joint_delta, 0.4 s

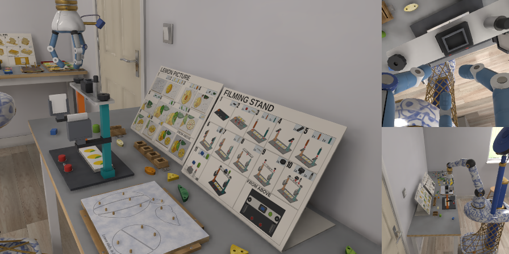R joints 1 16 -46 102 13 67 91, 383 -266 325, 1 0 -100, -79 -62 -1, 43, tips 0 -30 147, 26 14 146, -26 15 147. Torso joints 589. Base. Camera 167 -1270 476, 51 79 -33, 85 -53 4

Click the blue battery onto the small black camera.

R362376543722405364627501t500500500i500500499m500500500 B500500500
